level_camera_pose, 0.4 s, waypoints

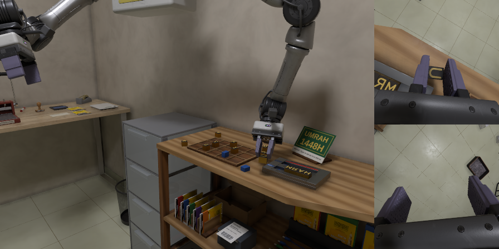R -441 57 733, 29 94 -19, 15 -24 -96, 94. L 247 312 810, -32 71 -63, -89 0 46, 25. Camera 1260, 0 26 97, 100 0 0
R390514433529594481515476404094 L562578452468571437411500546025

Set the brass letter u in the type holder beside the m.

L569578454498571429400500503000
